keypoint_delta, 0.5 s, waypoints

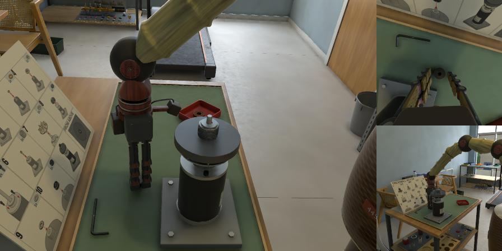R -83 524 548, 0 100 0, -34 0 94, 46. Base. Camera 568, 4 57 82, 100 -6 0

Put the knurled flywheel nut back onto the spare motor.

R500512500499499500499499500 B500500500
